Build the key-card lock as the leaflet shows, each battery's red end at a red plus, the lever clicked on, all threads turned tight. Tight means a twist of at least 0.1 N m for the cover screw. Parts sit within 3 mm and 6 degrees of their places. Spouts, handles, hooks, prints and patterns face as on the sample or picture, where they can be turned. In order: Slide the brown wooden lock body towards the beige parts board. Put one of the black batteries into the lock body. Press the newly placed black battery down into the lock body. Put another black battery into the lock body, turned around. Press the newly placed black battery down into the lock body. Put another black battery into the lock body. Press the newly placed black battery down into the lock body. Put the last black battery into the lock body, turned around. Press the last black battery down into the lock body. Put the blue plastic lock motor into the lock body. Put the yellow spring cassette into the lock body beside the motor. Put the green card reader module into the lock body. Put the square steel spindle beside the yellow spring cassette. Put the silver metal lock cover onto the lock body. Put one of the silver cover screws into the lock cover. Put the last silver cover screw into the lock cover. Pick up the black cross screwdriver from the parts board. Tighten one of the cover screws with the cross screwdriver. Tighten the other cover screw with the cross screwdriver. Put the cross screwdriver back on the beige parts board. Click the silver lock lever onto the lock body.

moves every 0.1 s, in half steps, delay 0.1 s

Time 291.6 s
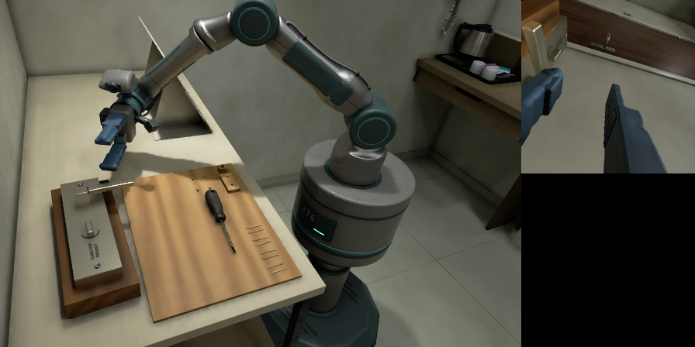C536 R427614417500496400500400504055e502557481

done
